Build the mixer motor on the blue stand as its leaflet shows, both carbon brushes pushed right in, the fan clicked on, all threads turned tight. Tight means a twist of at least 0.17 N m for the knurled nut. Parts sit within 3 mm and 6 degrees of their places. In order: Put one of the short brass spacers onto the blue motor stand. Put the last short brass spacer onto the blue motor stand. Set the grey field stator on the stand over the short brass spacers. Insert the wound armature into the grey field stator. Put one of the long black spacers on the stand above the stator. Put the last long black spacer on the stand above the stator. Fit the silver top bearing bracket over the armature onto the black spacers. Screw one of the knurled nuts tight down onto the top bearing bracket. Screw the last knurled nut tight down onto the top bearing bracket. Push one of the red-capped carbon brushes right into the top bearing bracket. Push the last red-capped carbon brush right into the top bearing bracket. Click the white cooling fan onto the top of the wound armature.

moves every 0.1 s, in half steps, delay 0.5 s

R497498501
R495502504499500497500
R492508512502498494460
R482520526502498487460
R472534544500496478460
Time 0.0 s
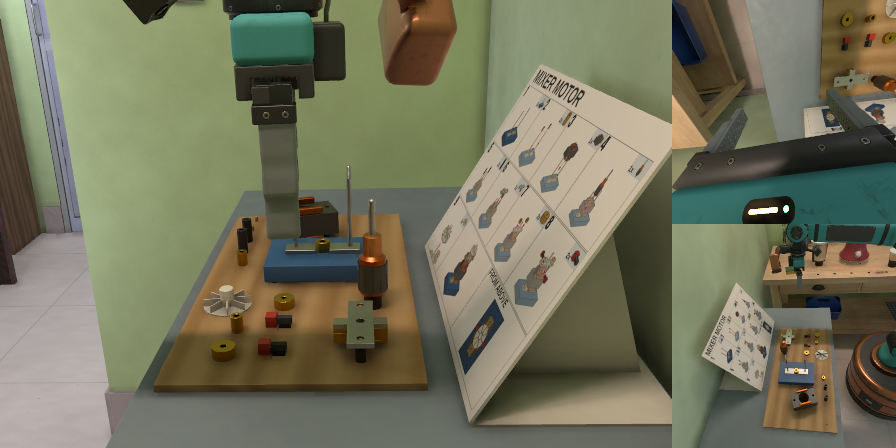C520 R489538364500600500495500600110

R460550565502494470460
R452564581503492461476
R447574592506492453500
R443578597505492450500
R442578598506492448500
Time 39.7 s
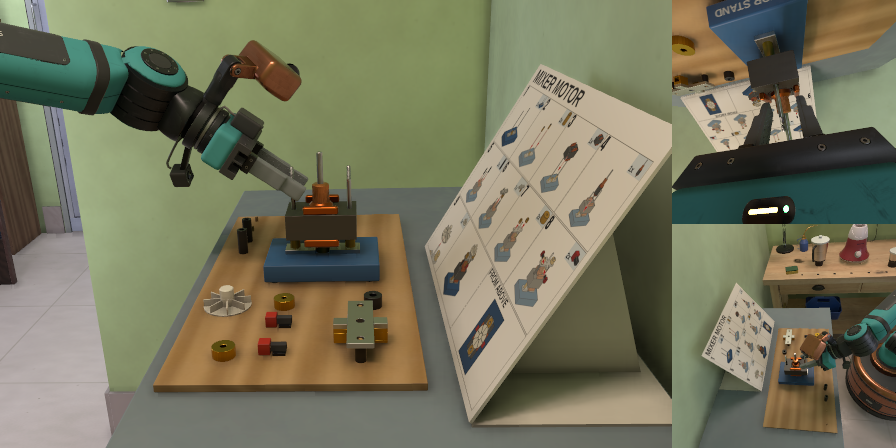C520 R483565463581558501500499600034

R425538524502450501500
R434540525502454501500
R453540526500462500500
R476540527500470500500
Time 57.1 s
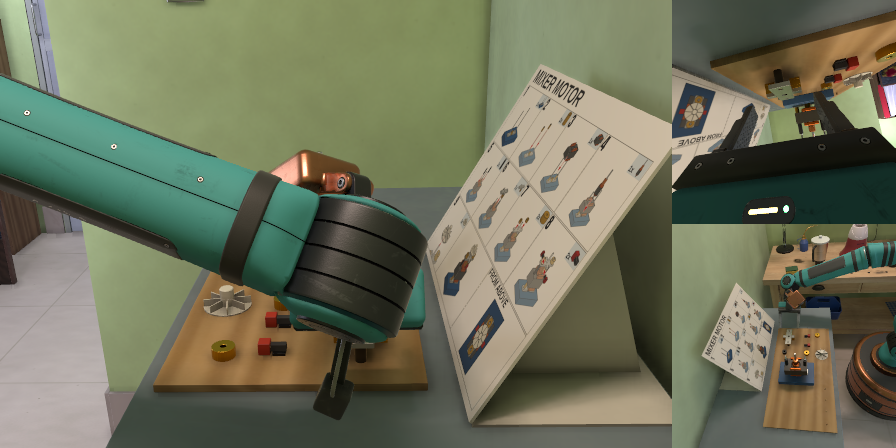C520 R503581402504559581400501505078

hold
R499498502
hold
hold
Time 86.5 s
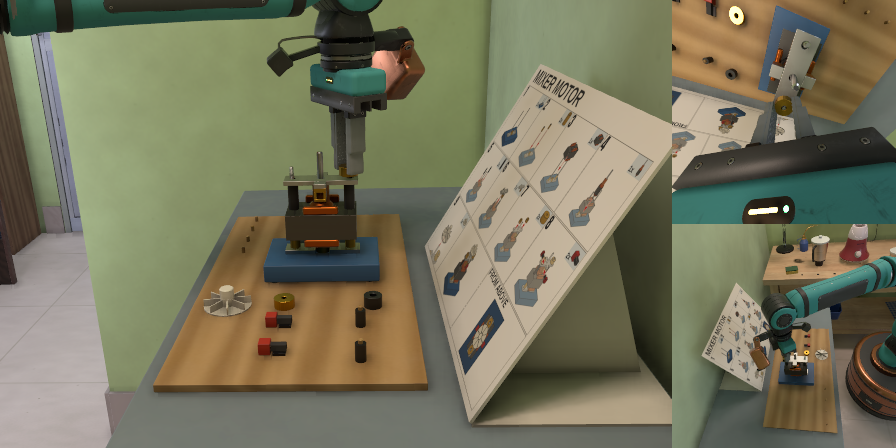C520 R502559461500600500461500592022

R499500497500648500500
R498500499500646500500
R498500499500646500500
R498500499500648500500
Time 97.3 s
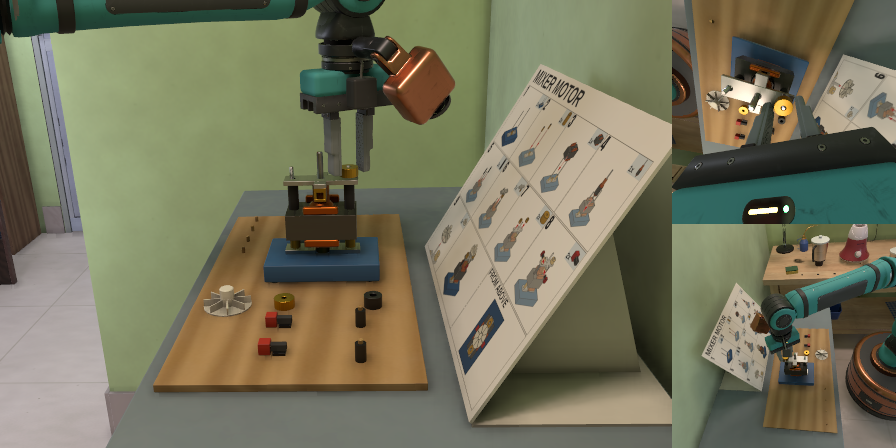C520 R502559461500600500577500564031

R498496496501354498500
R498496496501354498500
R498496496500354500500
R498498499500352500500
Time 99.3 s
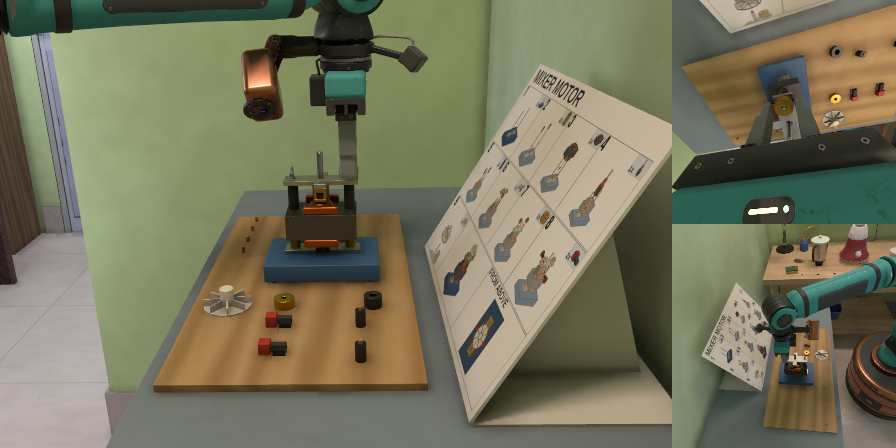C520 R502559461500600501506501400031

hold
hold
R498498499500526500500
R498498499500570500500
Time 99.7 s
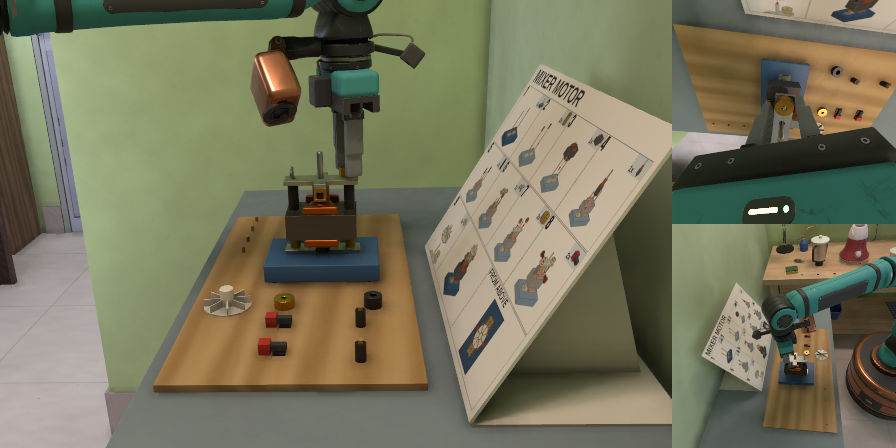C520 R502559461500600500529500404031

R498498499500612500500
R498498499500636500500
R499498497500644500500
R499498497500646500500
R499496497502646501500
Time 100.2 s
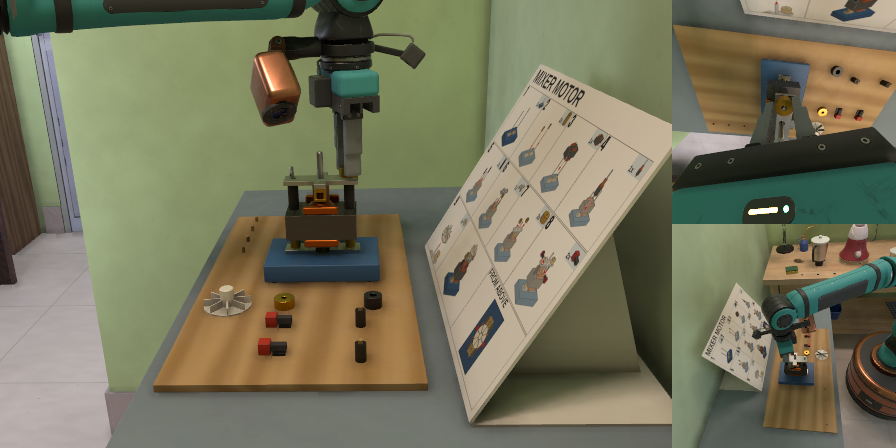C520 R502559461500600500523500403023

R499496497501646498500
R498496499501646498500
R498496499501646498500
R498496499501646498500
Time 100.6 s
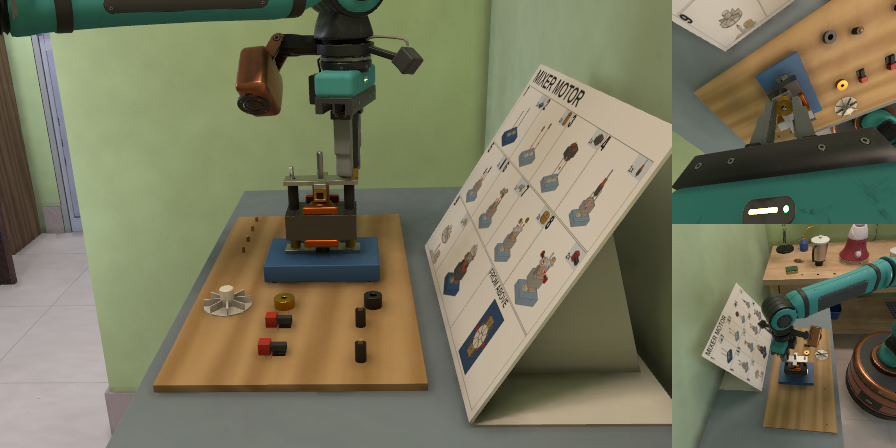C520 R502559461500600500460500408023

R498496499501646498500
R499496497501646498500
R499496497501646498500
R499496497501646498500
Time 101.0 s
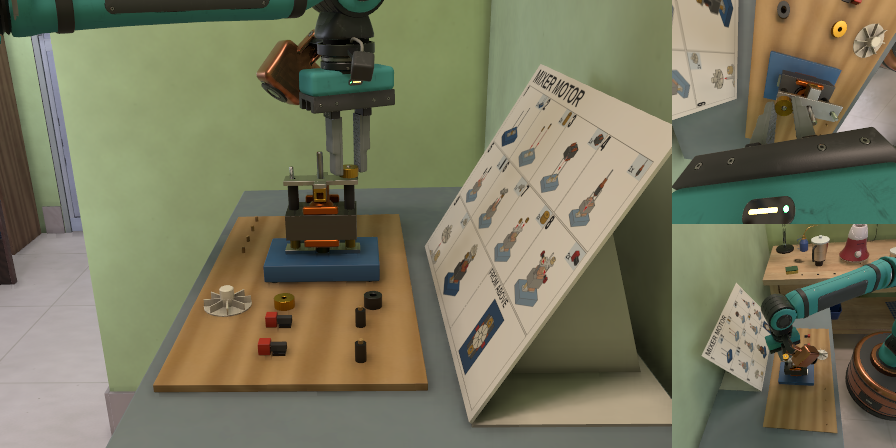C520 R502559461500600499405500468023

R499496497499646497500
R498496499499646497500
R498496499498646499500
R498496499498646499500
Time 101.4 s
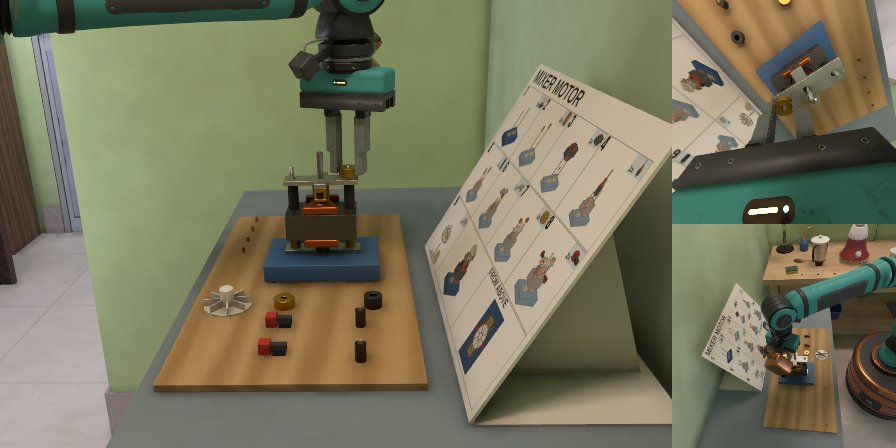C520 R502559461499600500413499549023

R499496497500646500500
R499496497500648500500
R499496497500648500500
R499496497500646500500
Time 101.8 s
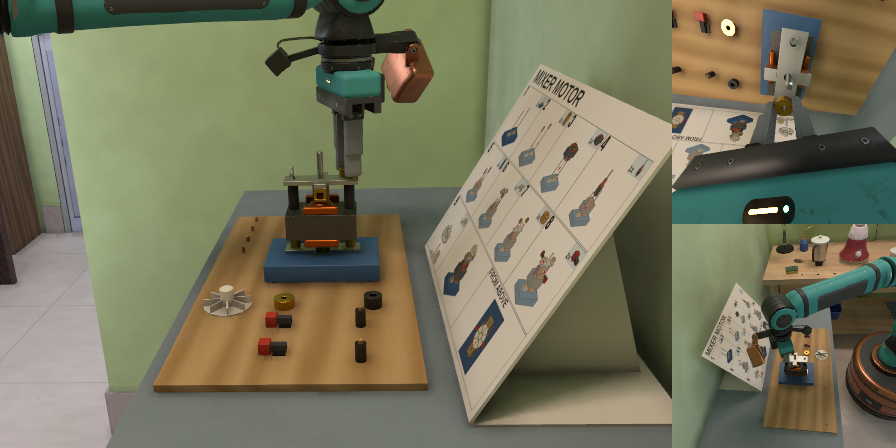C520 R502559461500600500488500599023

R499496497498646499500
R499496497500646500500
R499496497499646502500
R499496497500646500500
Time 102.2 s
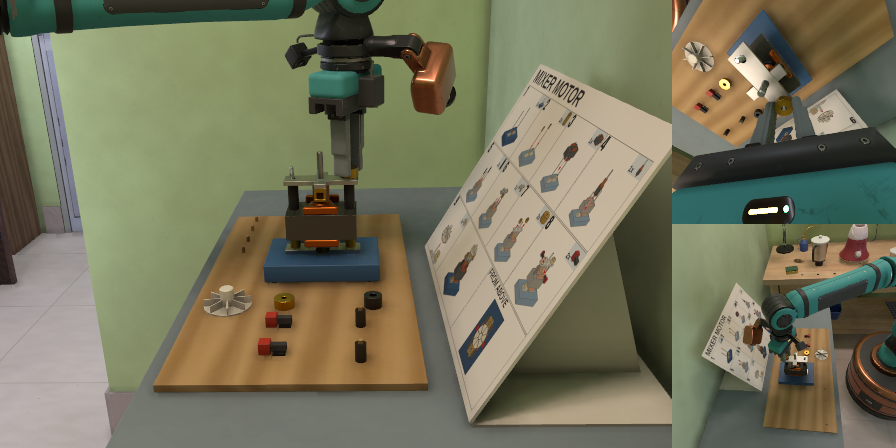C520 R502559461500600501557500582023

R499496497499646502500
R498496499500622500500
R498496499500578500500
hold
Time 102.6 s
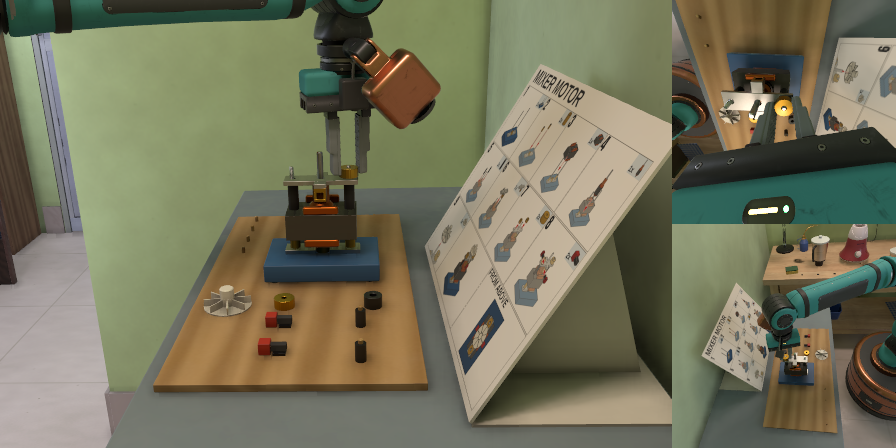C520 R502559461500600500600500502023

hold
hold
hold
R498496496500500500510
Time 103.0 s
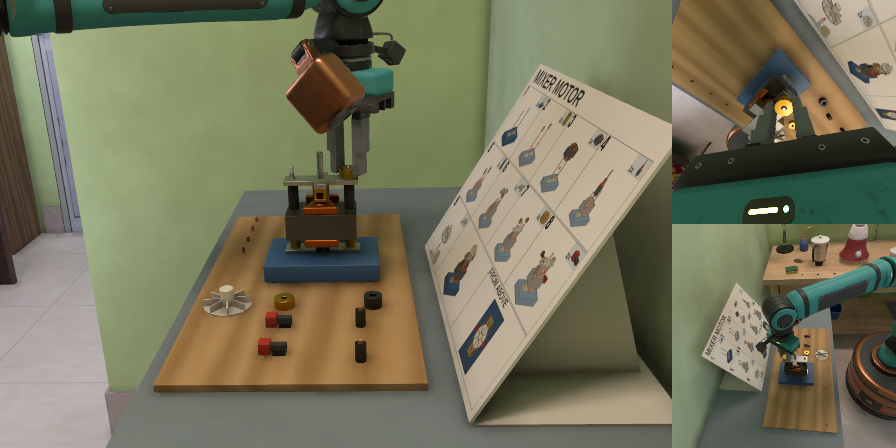C520 R502559461500600500577500436023

R498496496500500500508
hold
R498496499
R498496499500492500500
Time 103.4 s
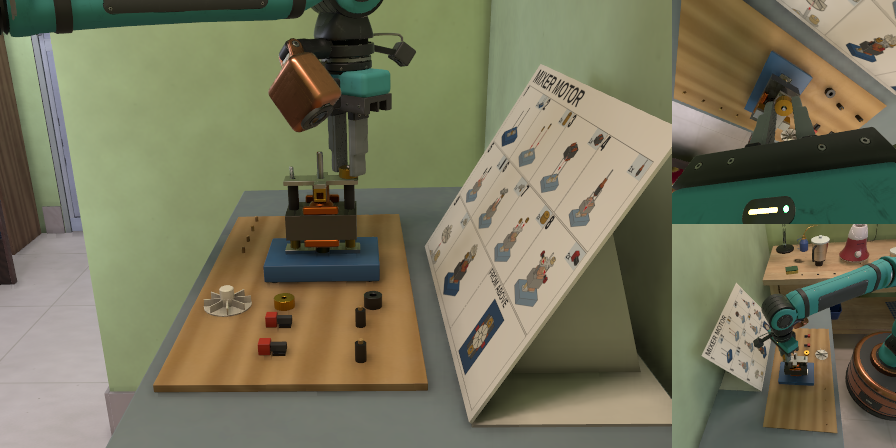C520 R502559461500600500566500425023

R498496499500454500500
R497498498500408500500
R497498498500372500500
R497498498500358500500
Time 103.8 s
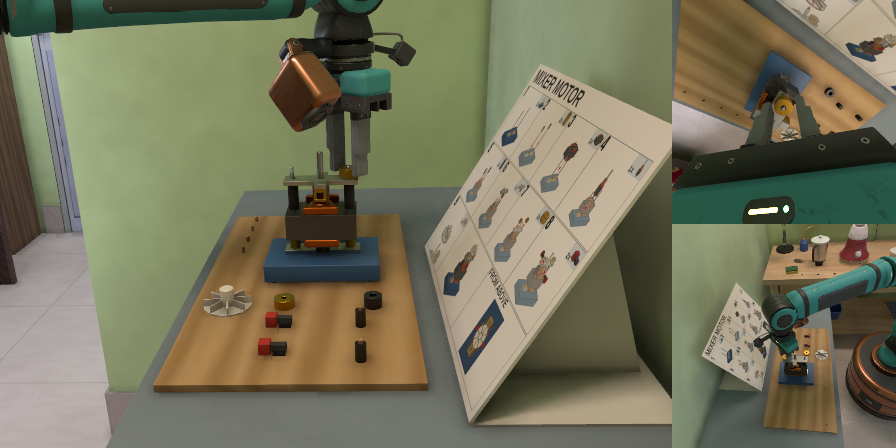C520 R502559460500600500566500425031

R499496497500354500500
R499496497500354500500
R499496497501354498500
R497498498501354498500
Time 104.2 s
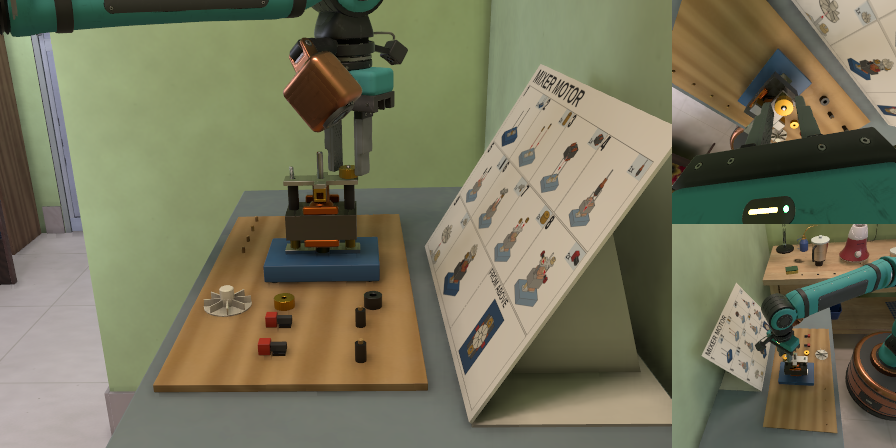C520 R502559461500600500585500448031

R497496498501354498500
R497496498500354500500
R498496499500354500500
R498498499500354500500
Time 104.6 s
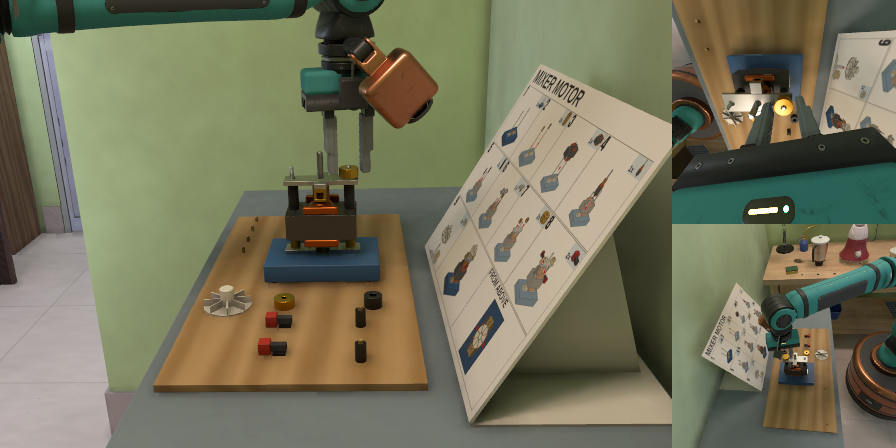C520 R502559461500600500596501528031

R499498497501354498500
R498498496501354498500
R498496496502354501500
R497496498500354500500
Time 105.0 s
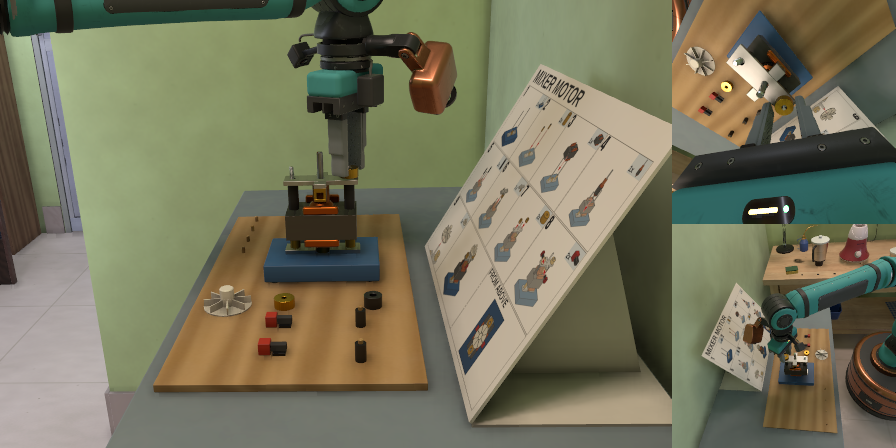C520 R502559461500600500534500594031

R498496499500354500500
R498498499500354500500
R499496497500354500500
R499498497500354500500
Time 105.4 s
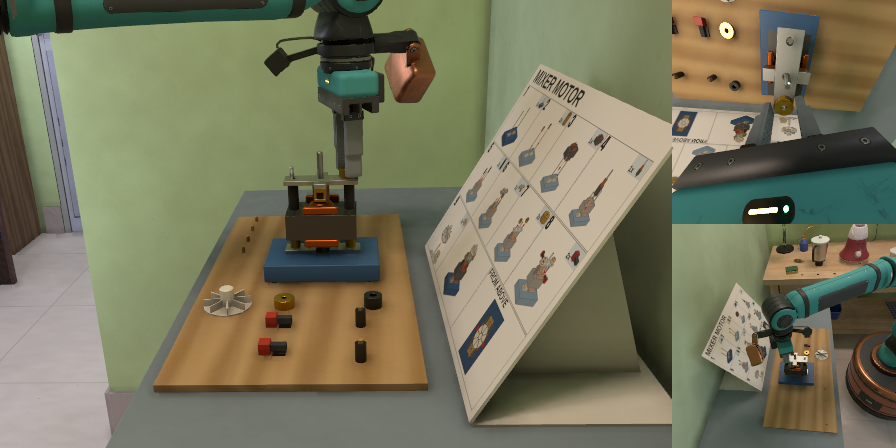C520 R502559461501600500463500593031

R499496497500354500500
R498496499499354502500
R498496499499354502500
R498498499499354502500
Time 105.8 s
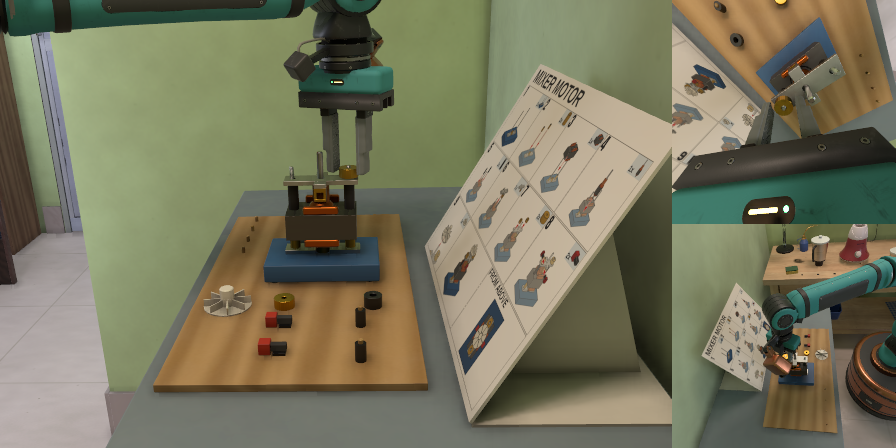C520 R502559461501600500403501525031

R497498498500354500500
R497498498500354500500
R497496498500354500500
R498496499500360500500
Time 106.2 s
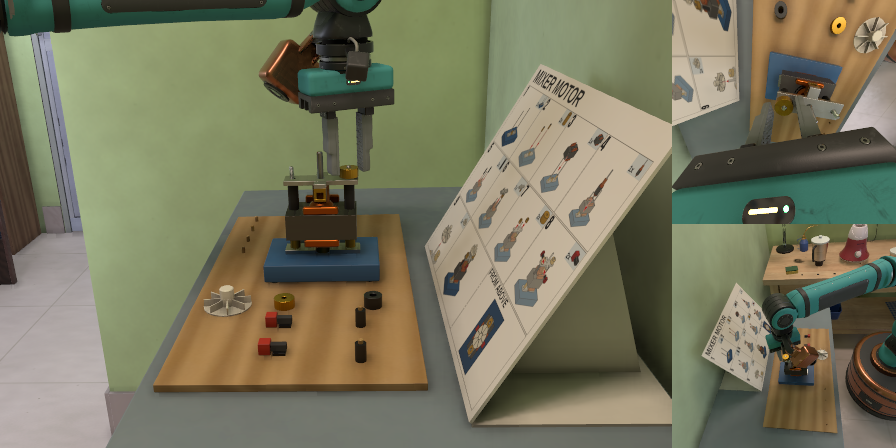C520 R502559461501600500411501454031

R499498497500400500500
R499498497498444499500
hold
R497496498498496499469
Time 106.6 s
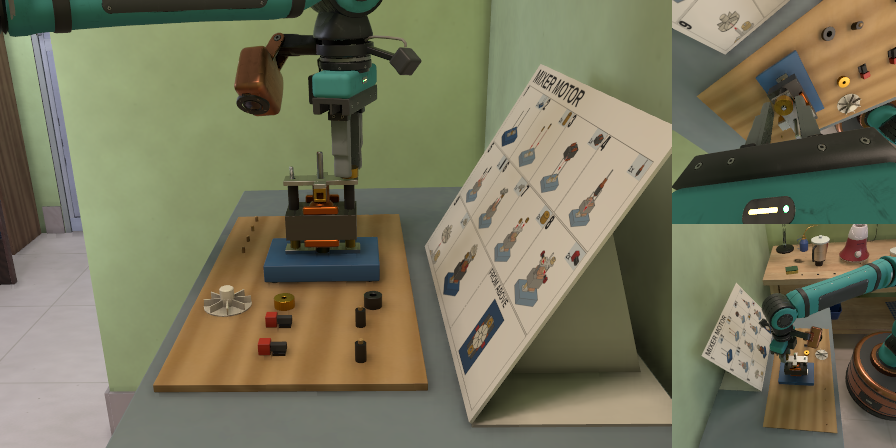C520 R502559461500600500485501401031

hold
hold
hold
R497496498500508500500
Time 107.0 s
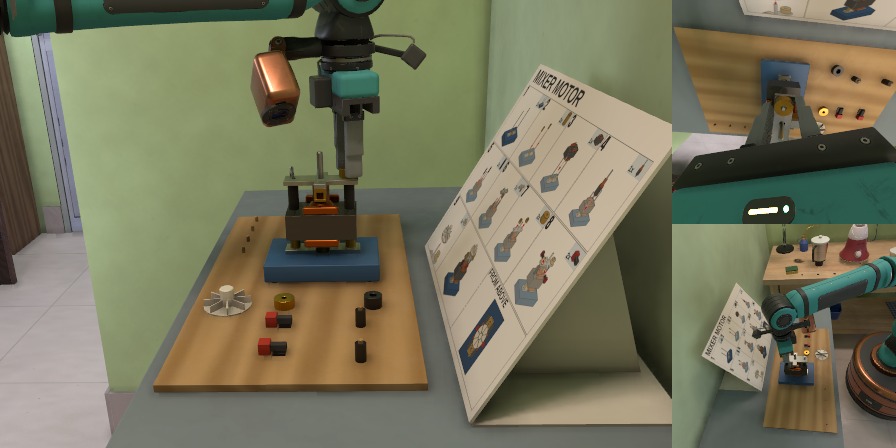C520 R502559461500600500529500404031

R497496498500548500500
R497496498500592500500
R497496498502628501500
R497496498502642501500
R497496498502646501500
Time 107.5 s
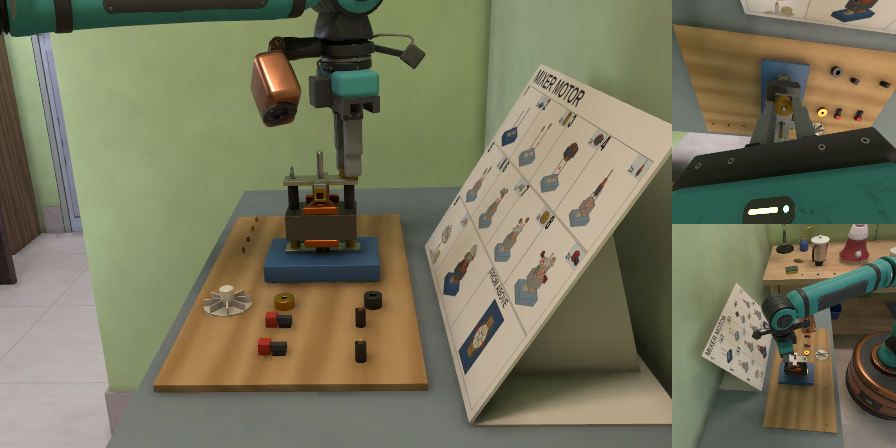C520 R502559461500600500529500404023

R497496498502646501500
R498496499502646501500
R498496499501646498500
R498496499501646498500
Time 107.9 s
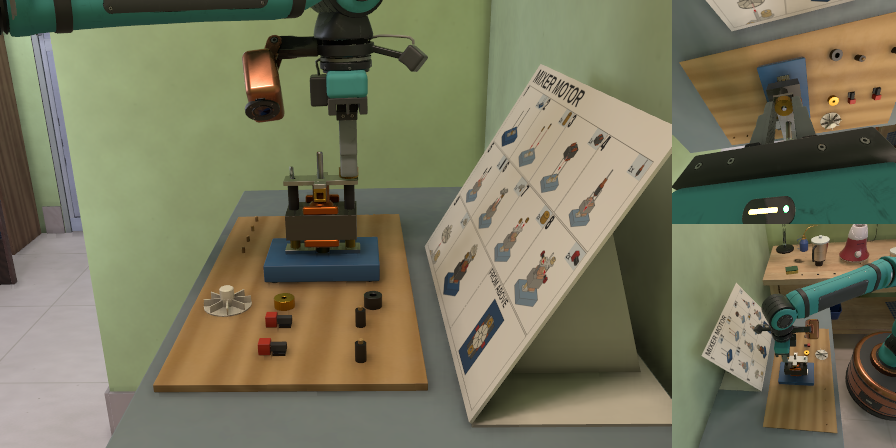C520 R502559461500600500490500400023

R498496499501646498500
R498496499501646498500
R498496499501646498500
R498496499501648498500
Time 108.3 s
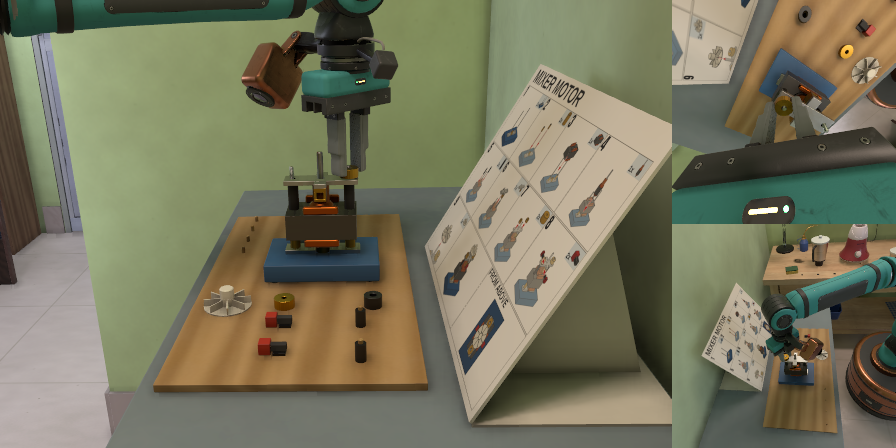C520 R502559461500600500414500449023

R498496499501648498500
R499496497501646498500
R499496497501646498500
R499496497501646498500
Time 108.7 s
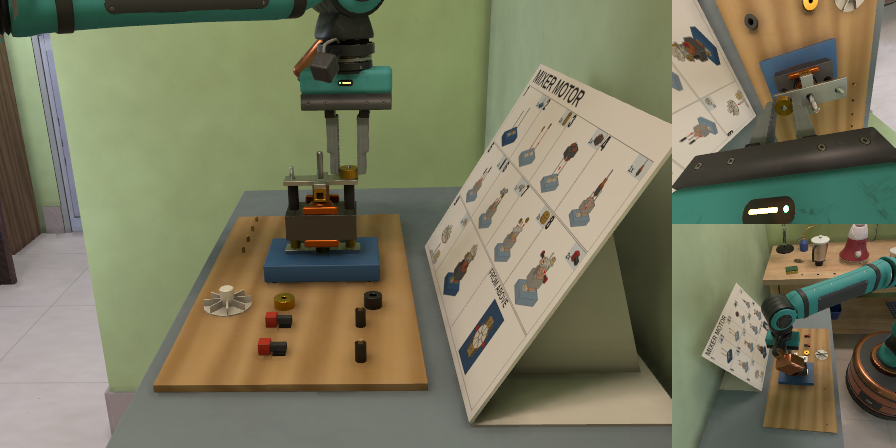C520 R502559461500600500402500519023

R499496497500646500500
R498496499500646500500
R498496499500646500500
R499496497498646499500
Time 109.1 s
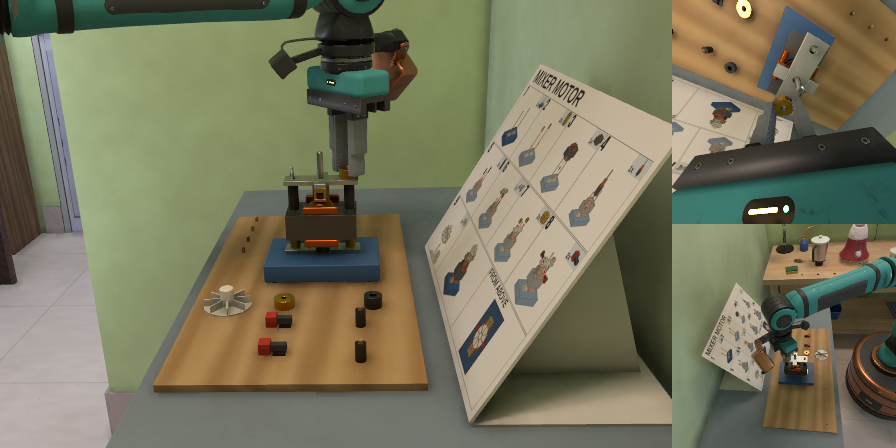C520 R502559461500600500449500586023

R499496497498646499500
R499496497500646500500
R499496497500646500500
R499494497500648500500
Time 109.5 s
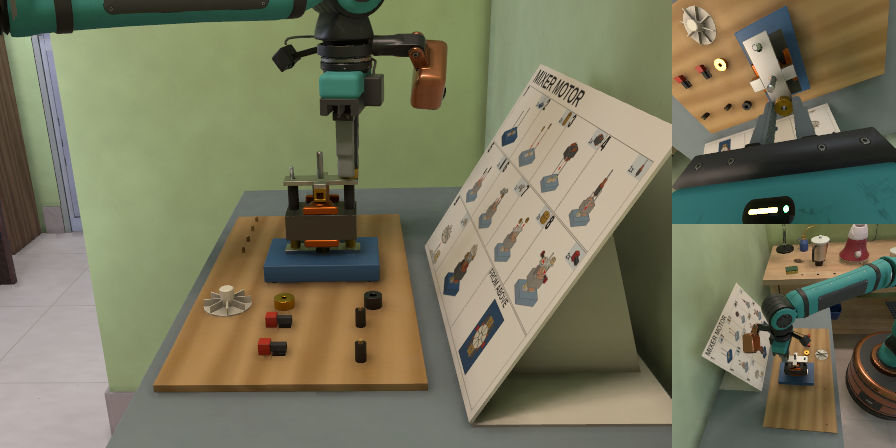C520 R502559461500600501529500596023

R499494497499648502500
R498494496499646502500
R498494496499638502500
R498494496500600500500
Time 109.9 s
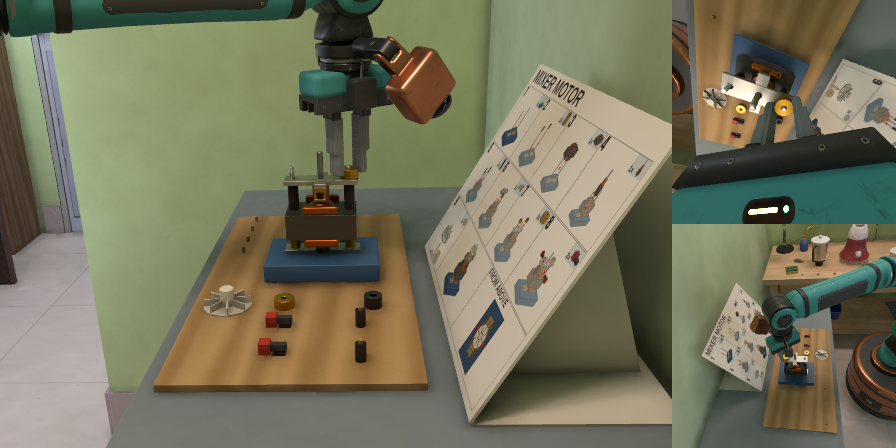C520 R502559461500600500590500543023

hold
hold
R498494496500504500500
hold
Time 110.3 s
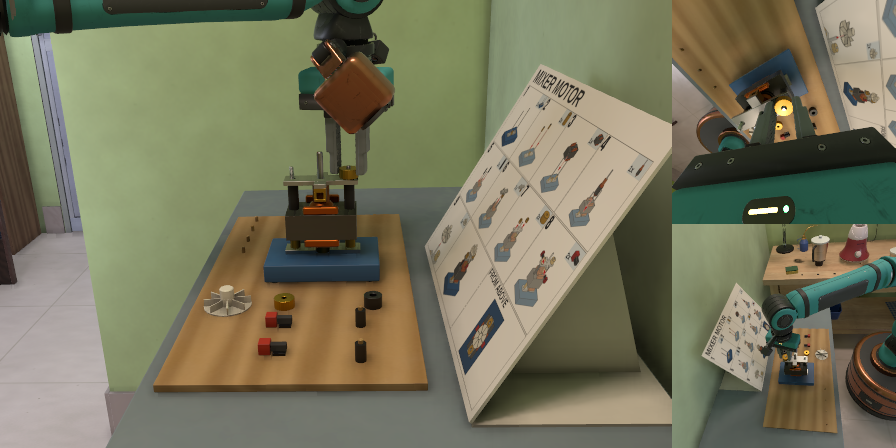C520 R502559461500600500588500452023

hold
hold
R498494496500498500510
R498494496500498500508
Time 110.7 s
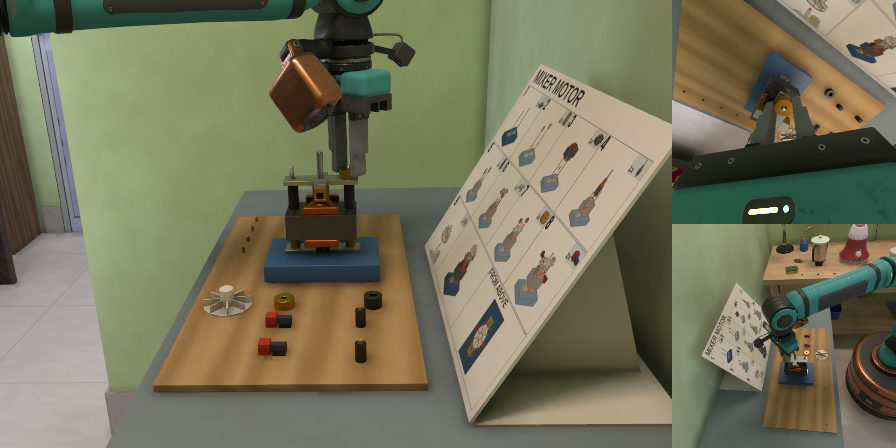C520 R502560461500600500567500425023

hold
R498498499
R498500499500476500500
R498498499500436500500
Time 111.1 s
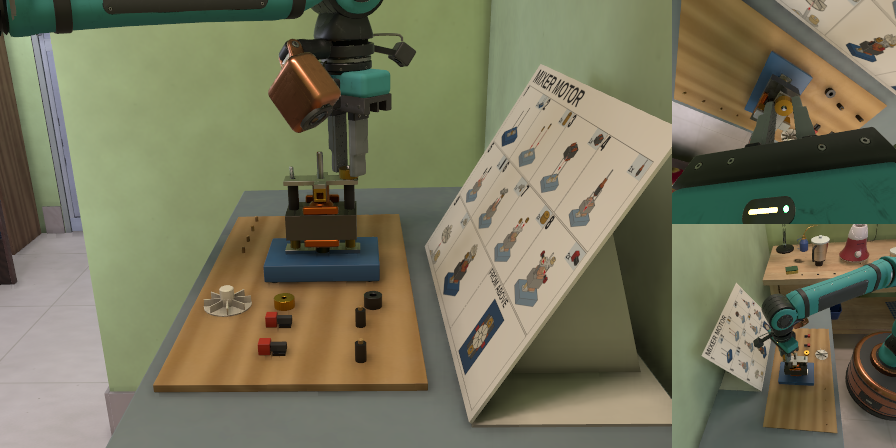C520 R502560461500600500566500425023

R498496499500396500500
R498496499500372500500
R498498499500364500500
R497498498500362500500
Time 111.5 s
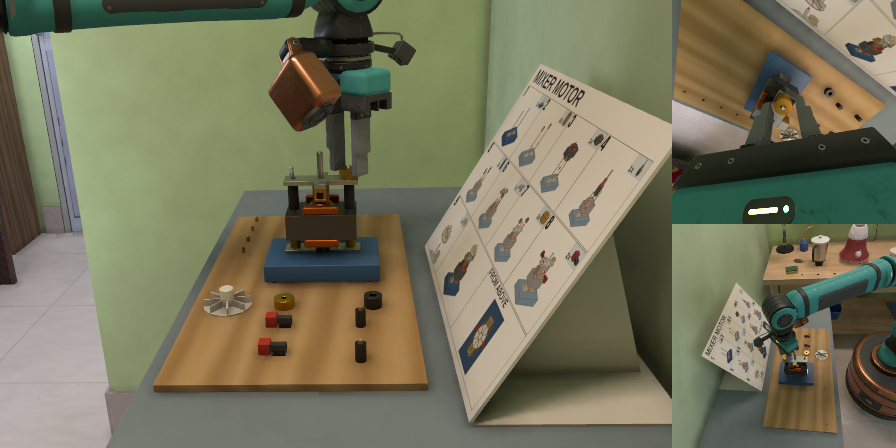C520 R502559460500600500567500426031

R497496498500362500500
R497496498500362500500
R498496499501362498500
R499498497501362498500
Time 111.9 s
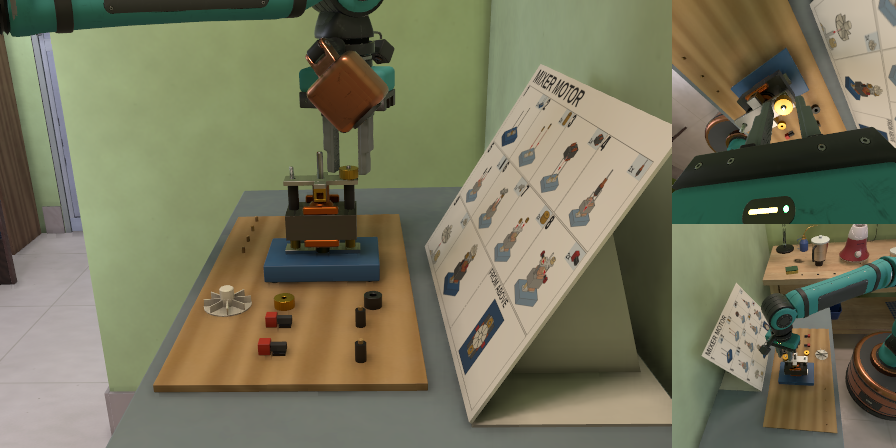C520 R502559461500600500596500472031

R498498496501362498500
R498496496501364498500
R497496498500364500500
R498496499500364500500
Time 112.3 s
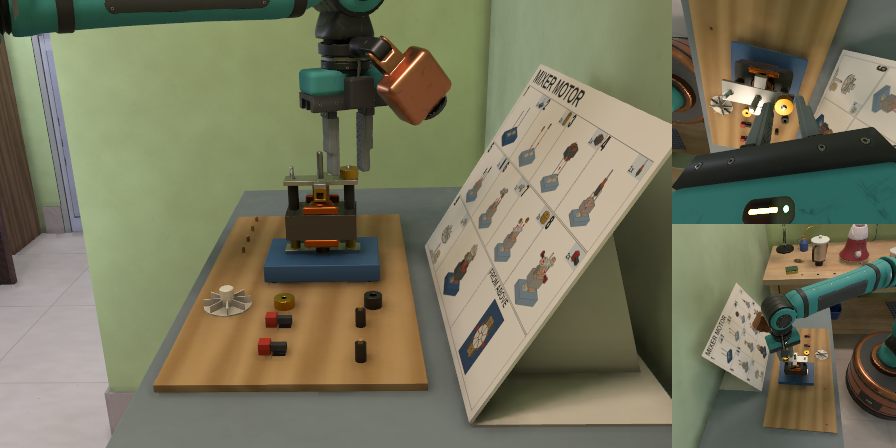C520 R502559461499600500582501557031

R498498499500362500500
R498498499500362500500
R498496496502362501500
R498496496502362501500
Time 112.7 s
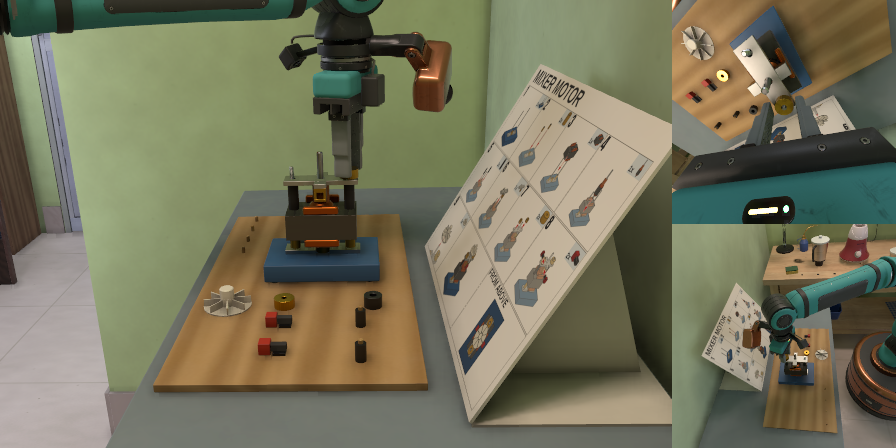C520 R502559461500600500527500596031

R499496497502362501500
R498498499500364500500
R498498499500364500500
R497498498500364500500
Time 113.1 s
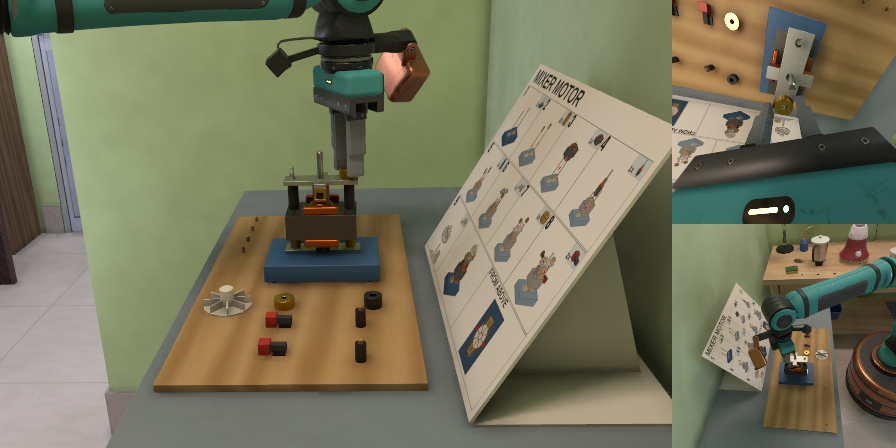C520 R502559461500600499443501582031

R498496496500362500500
R499496497500362500500
R498496499500362500500
R498498499500362500500
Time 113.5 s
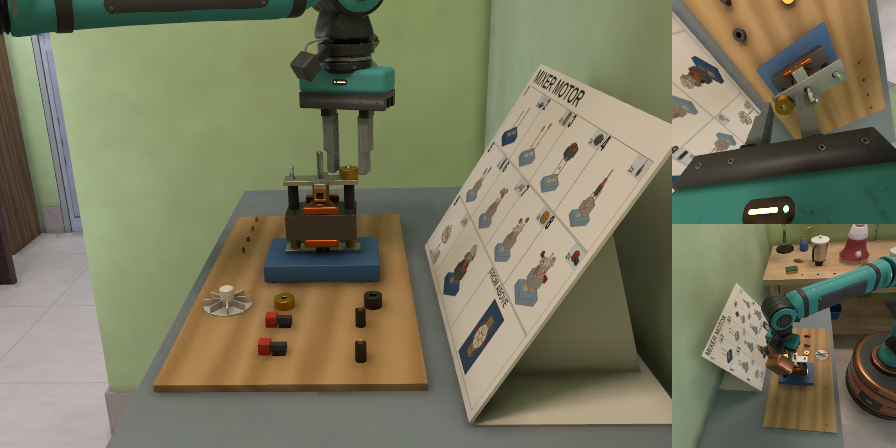C520 R502559461500600500402500518031

R498498499500362500500
R498496499500364500500
R498496499499386502500
R498496499499428502500
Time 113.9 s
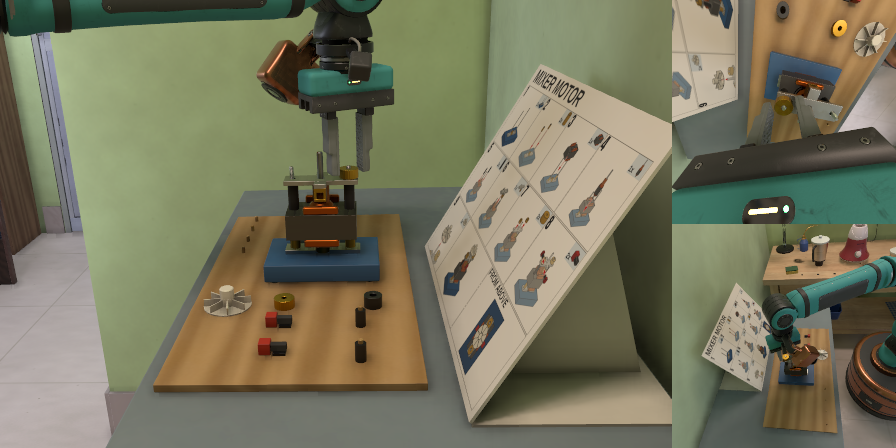C520 R502559461501600500418500443031

hold
hold
R498498496500500500469
hold
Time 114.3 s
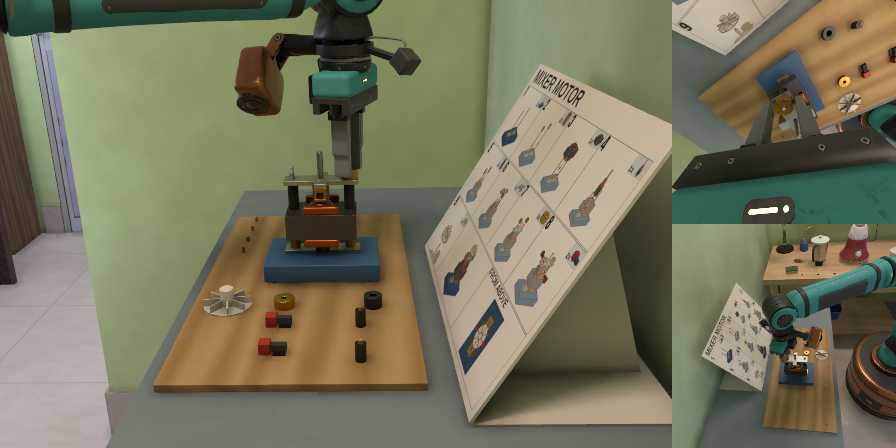C520 R502559461500600501473501404031

hold
hold
R497498498501524498500
R497498498501566498500
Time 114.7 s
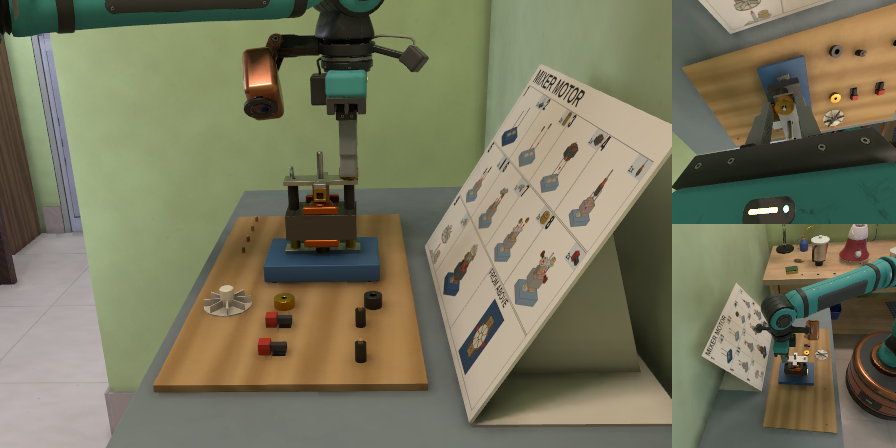C520 R502559461500600500495500400024

R497498498500608500500
R497498498500632500500
R497498498500640500500
R498498499500642500500
R498498499502642501500
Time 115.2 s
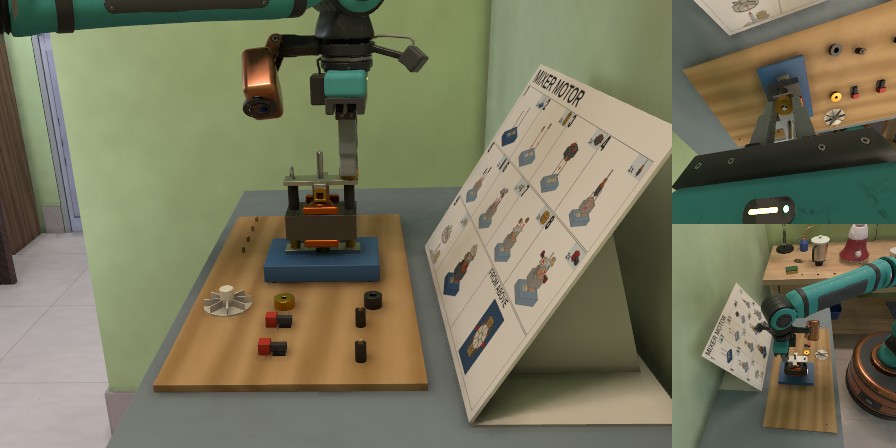C520 R502559461500600500488500401023

R498498499502642501500
R498498499501642498500
R498498499500642500500
R498498499501642498500
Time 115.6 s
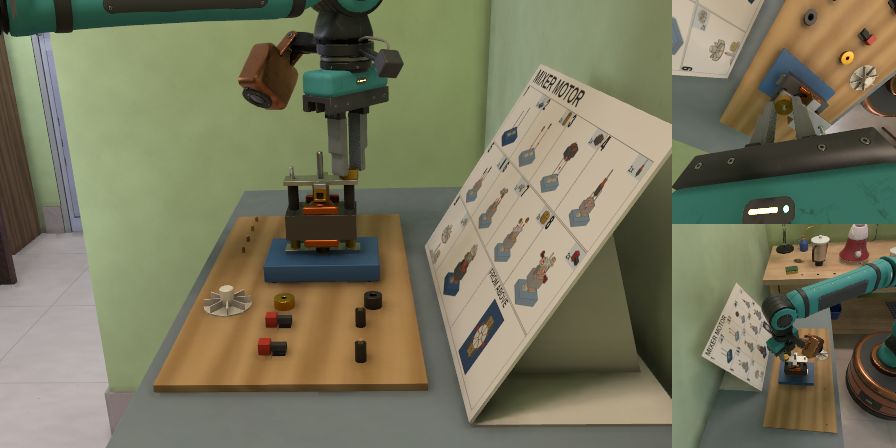C520 R502559461500600500419500441023

R498498499501640498500
R498498499501640498500
R499498497501642498500
R499498497501642498500
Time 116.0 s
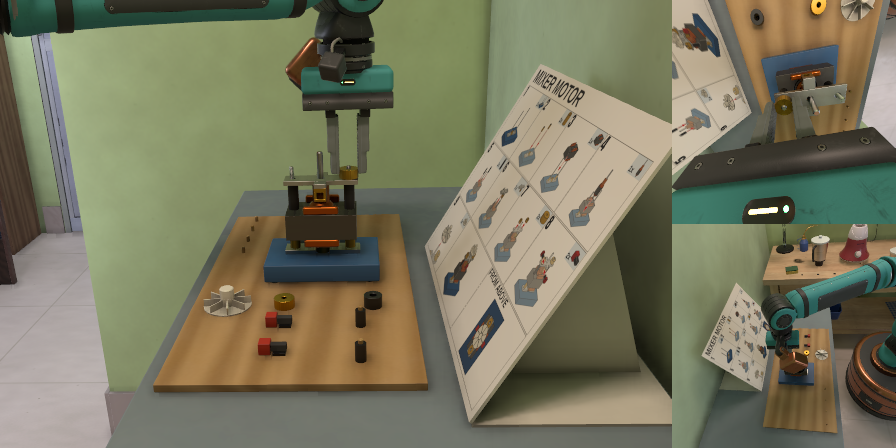C520 R502559461500600500400500508023

R499496497500642500500
R499496497500642500500
R498496499500642500500
R498496499498642499500
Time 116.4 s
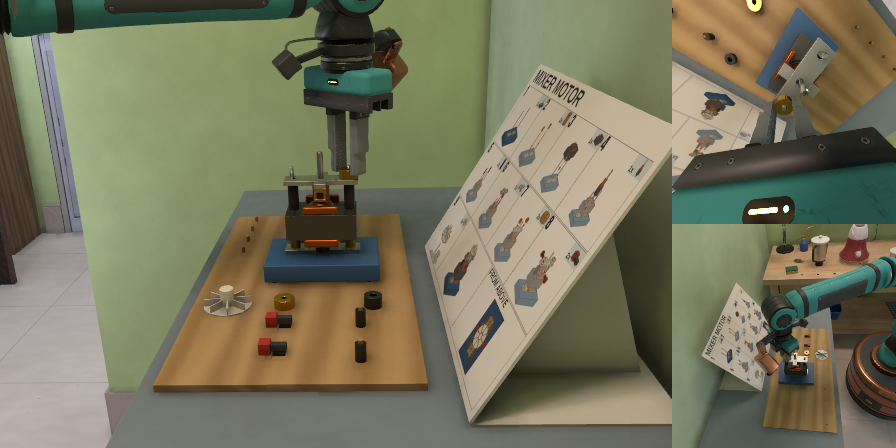C520 R502559461500600500437500577023

R498496499498640499500
R498496499498640499500
R498496499500642500500
R498496499500634500500
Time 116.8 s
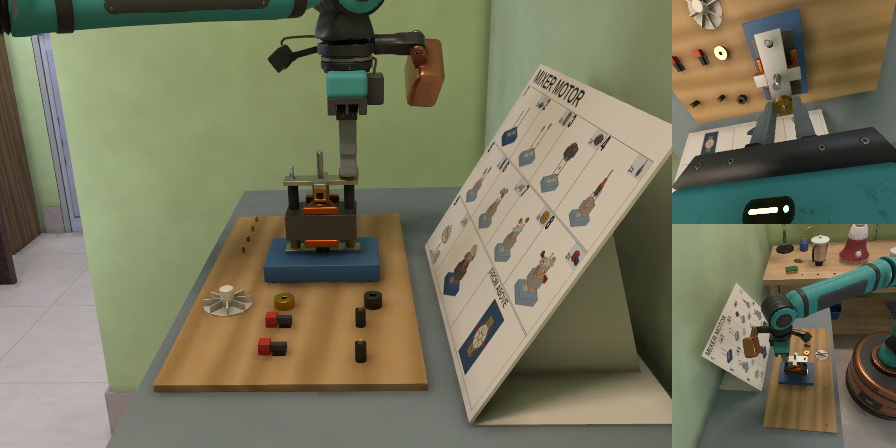C520 R502559461499600501513500599023

R498496499500618500500
R498496499500596500500
R498496499500576500500
R499496497500552500500
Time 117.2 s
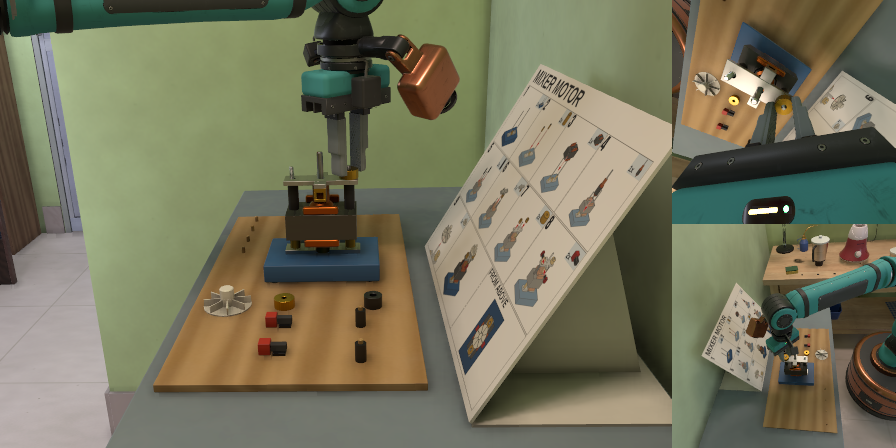C520 R502559461500600500580500560022

R499496497500530500500
hold
hold
hold
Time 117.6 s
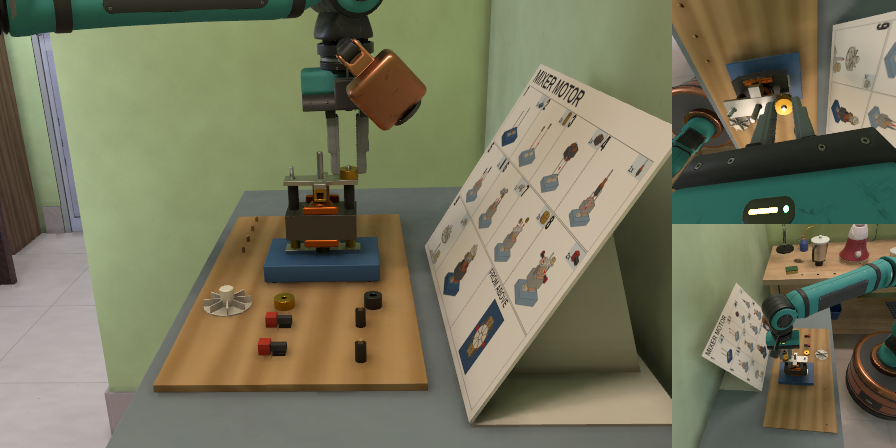C520 R502559461500600500600500499022

R498496499500500500500
hold
hold
hold
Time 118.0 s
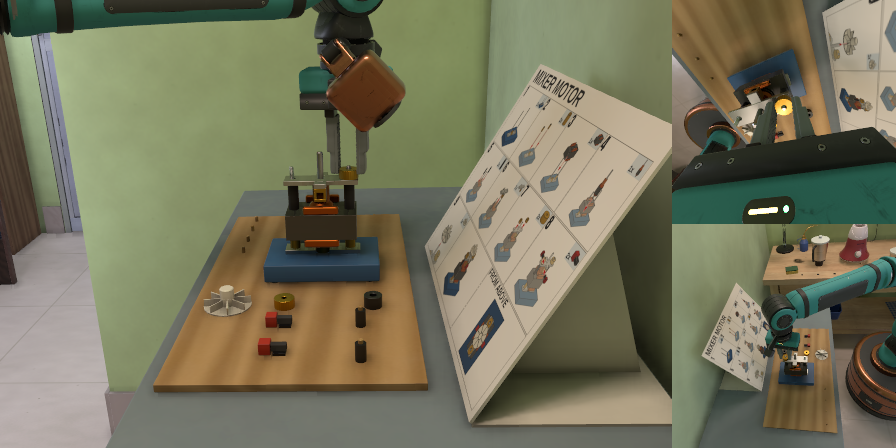C520 R502559461500600500598500482022

hold
R499496497500500500510
R499496497500500500509
hold
R497498498
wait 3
R498494499
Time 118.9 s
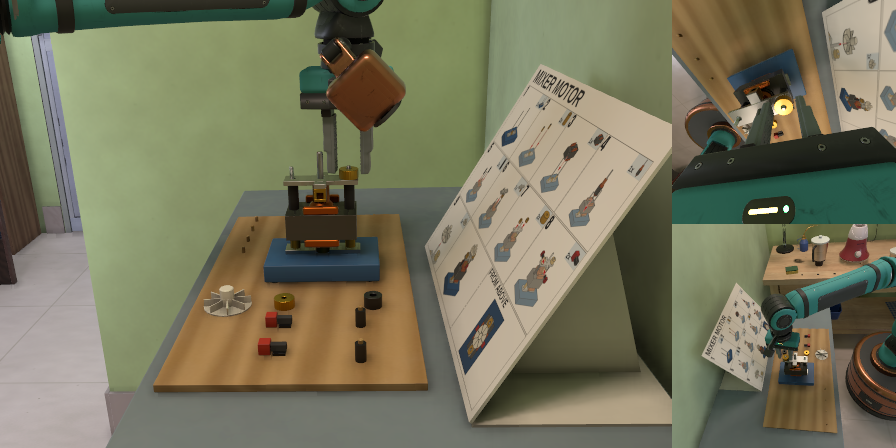C520 R502559461500600500598500482031

R498484496
R498472496
R498454496
R496444495501498498500
R491448489501492498500
